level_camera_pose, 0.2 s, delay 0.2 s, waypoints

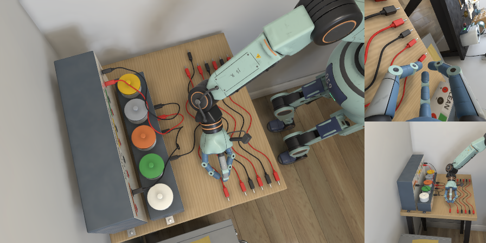R 100 965 173, 22 64 -73, -74 -38 -55, 15, tips 0 -15 147, 13 8 146, -14 8 146. Camera 1026, -2 94 33, 100 2 0
R525741293522564427426462445015t500500500i500500500m500500500

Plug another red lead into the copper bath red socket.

R525744293522565427426462444015m499500500
